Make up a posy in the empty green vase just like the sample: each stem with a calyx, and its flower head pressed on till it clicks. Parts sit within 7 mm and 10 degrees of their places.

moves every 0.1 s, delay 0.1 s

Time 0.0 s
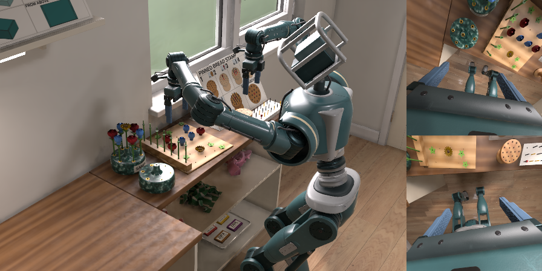C531 R552730726501600500547500588110e603685780 L477734675500600500546500589110e505691607

hold
B503497496
B512491486
B523482475
B531475466
B534471461
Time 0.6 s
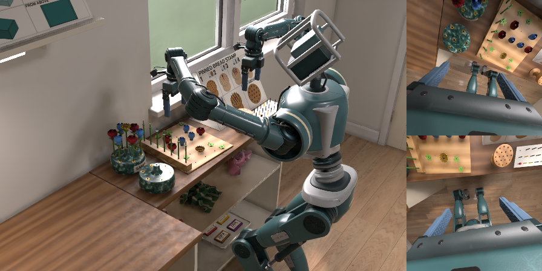C531 R552730737501600500551499586110e605685786 L475734690500600500550500586110e500691617

B533472461
B528477467
B519485478
B508493490
hold
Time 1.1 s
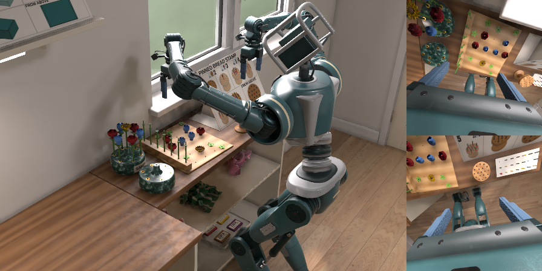C531 R554730763501600499561500579110e614686806 L472735726500600499560501580110e487691653

hold
hold
hold
hold
hold
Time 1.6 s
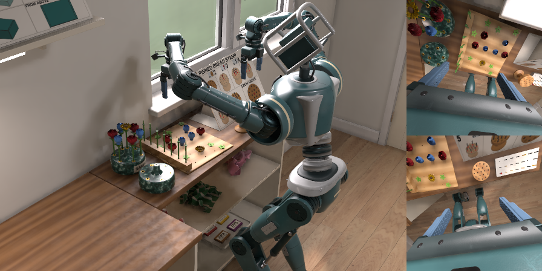C531 R554730761501600500561500579110e614686806 L473734724500600499560500580110e488691652

R503492504 L500510510502500502460
R507483509 L501521522503500504460
R511475514 L501529532504500506460
R513471516 L501534538506500507460
R510475513 L501537540506500507460
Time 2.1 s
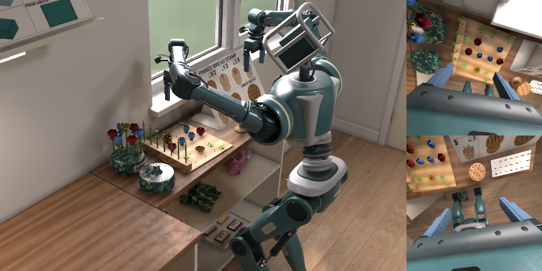C531 R558721766501600500561500579110e618685806 L473744735493600505560501580087e487693657

R507483509 L501537541506500507460
R503491505 L501537541506500508464e503511529
Re503497498 L501537541507500508500
R500500500 L501536540507500508500
L501537540506500508500
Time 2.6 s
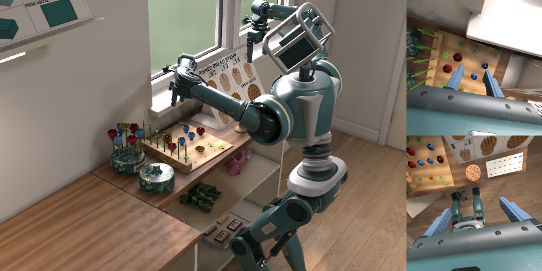C531 R561715769501600500561500579110e622684805 L473767759477596516560500580038e488702676

L501538541506501507500
L500538540507500507500
L501538539507500508500
L501537536506500508500
L500532528505500507500
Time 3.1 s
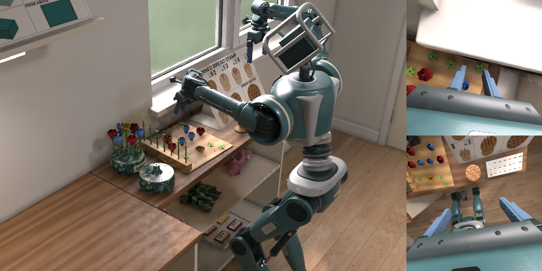C531 R560715769501600500561500579110e622684805 L474786779466590526561500579037e493713691

L500524519505500505500
L499512509503500503500
L499504503
hold
hold
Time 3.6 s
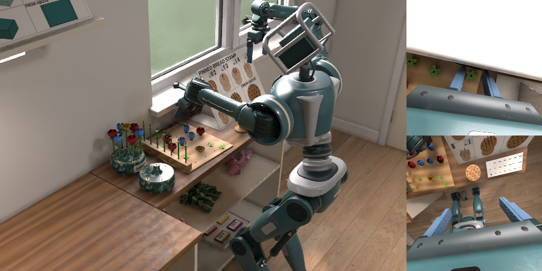C531 R560715769501600500561500579110e621684805 L474795786460587530561500579037e498721699

hold
hold
hold
L499500499
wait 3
L501511498
L501521496
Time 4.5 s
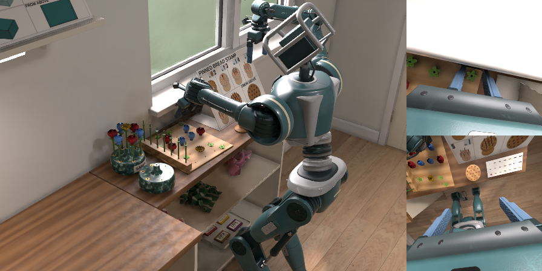C531 R561715769501600500561500579110e621684806 L474795786460587530561500579037e497722699

L501524497
L501520499
L500511500
L500503500
hold
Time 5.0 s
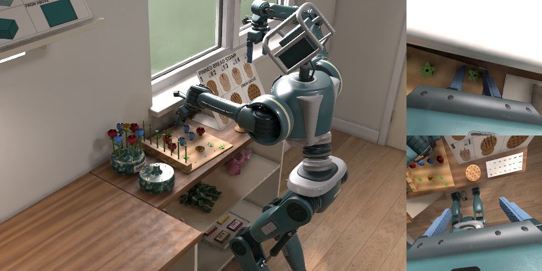C531 R560715769501600500561500579110e622684805 L474805785460587530561500579037e498726699

L500500500500500500463
hold
hold
hold
hold
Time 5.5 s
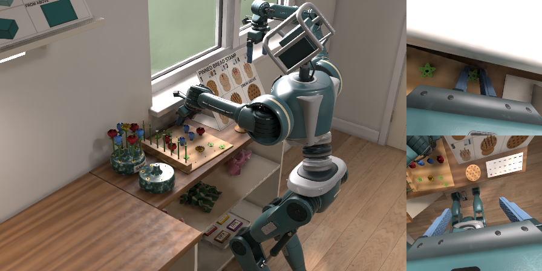C531 R560715769501600500561500579110e621684806 L474805785460587530561500579024e498726699

hold
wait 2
L500487498
L498473494500499500500
L493465483500497500500
L489465471500496500500e484469473
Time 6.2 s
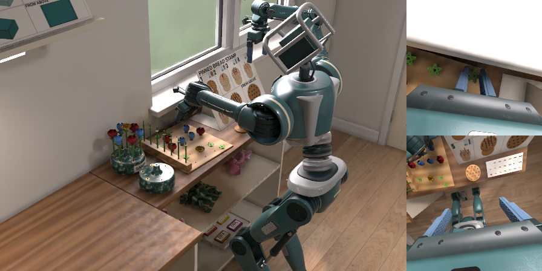C531 R561715769501600500561500579110e621684806 L474797783460586530560500580024e496722698

L486468462500496500500e483467465
L485472458500497500500
L484476455499497500500
L483479454499497499500
L483480454500496499500
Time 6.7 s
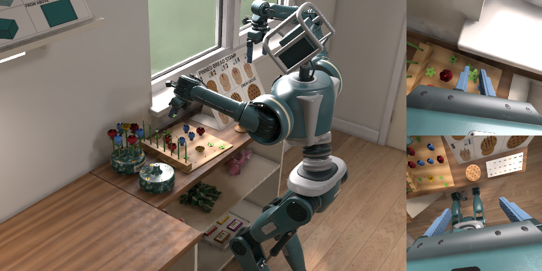C531 R561715769501600500561500579110e622684806 L465780758458586528554500584024e486705673

L483481453500496500500
L483482453499497500500
L483482454499497500500
L483482453499497500500
L484483455499497500500e504494457
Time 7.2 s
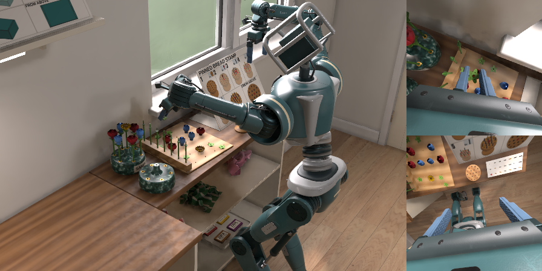C531 R560715769501600500561500579110e622684806 L456769733456586525549500587024e484700647

L486486463500497500500e505495465
L491490474500498500500
L495495487
L498499496
hold
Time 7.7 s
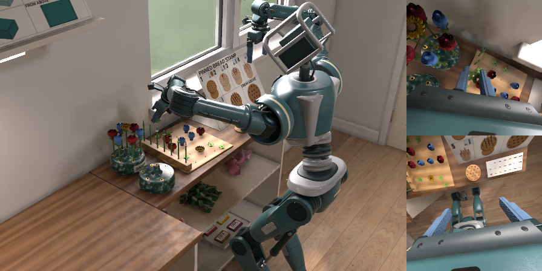C531 R560715769501600500561500579110e622683806 L451764720456587523546500589024e486699635

hold
hold
L498507503
L497515504
L498519503
L500518501
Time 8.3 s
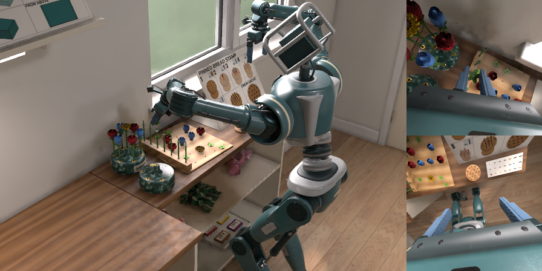C531 R560715769501600500561500579110e622683806 L450770721456587523546500589024e484701637

L501517500e496512502
L500516500e496515500
L500510500e497511501
Le499503500
hold
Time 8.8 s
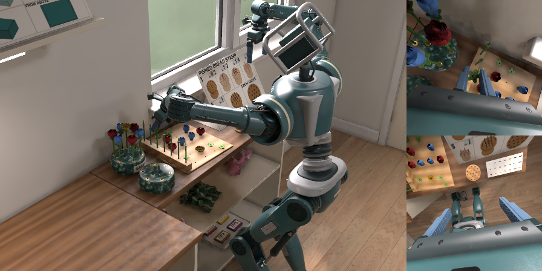C531 R560715769501600500561500579110e622683806 L451776721456587523546500589024e483706637

hold
L500500500500500500512
hold
hold
hold
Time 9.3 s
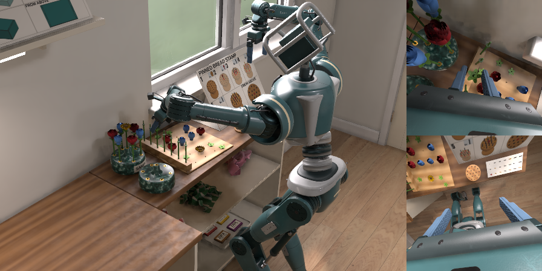C531 R560715769501600500561500579110e622683806 L451776721456587523546500589036e483706637

L500499500
L501490500499500499500
L504482503498501497500
L515482512496502494500
L527488521494503492507
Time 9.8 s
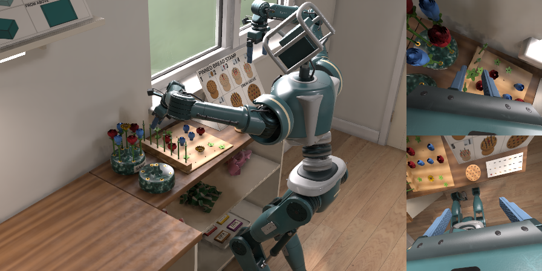C531 R560715769501600500561500579110e622683806 L452771722459588522547500588036e483704638

L535497526494504491500
L539503529494504490500
L539507530494504490500
L539511530494504490500e504500541
L537518528494504490500
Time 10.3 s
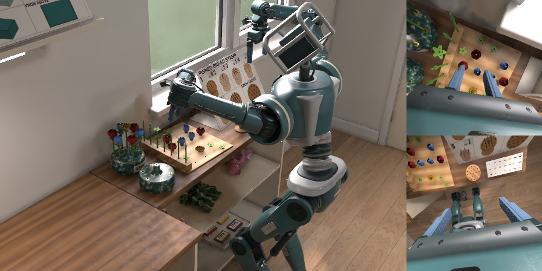C531 R560715769501600500561500579110e621684806 L475772740479597512554501584043e484701660

L534524525494504490500
L528533520493504489500
L521538514494504490500
L512534508496503492500
L505525503497502495500
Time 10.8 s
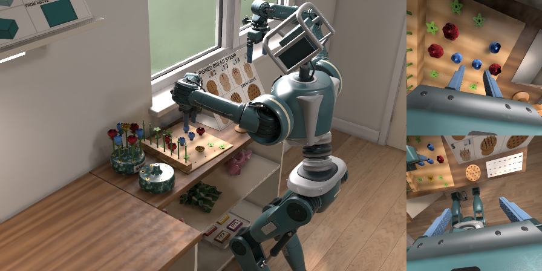C531 R560715770501600500561500579110e621684805 L488789749498600502560500580043e486712677

L502513500498501497500
L500504499
hold
hold
L500500500
hold
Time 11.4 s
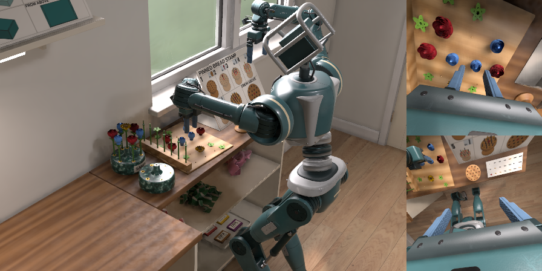C531 R560715769501600500561500579110e621684806 L489793749500600500561500579043e486715678

hold
L500510502
L501521503
L501525502
L500521501
L500512500
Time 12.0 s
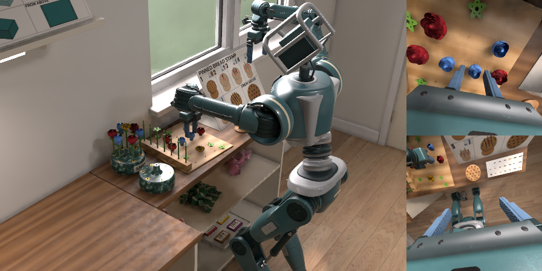C531 R560715769501600500561500579110e621684806 L489802750500600500561500579043e486720680

L500504500
hold
L500500500500500500460
L500500500500500500460
L500500500500500500460
hold
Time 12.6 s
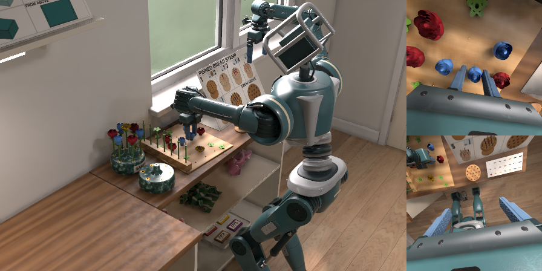C531 R560715769501600500561500579110e622684805 L489803750500600500561500579030e486721680

hold
hold
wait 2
L499488499e500490498
L497476497
L491466492
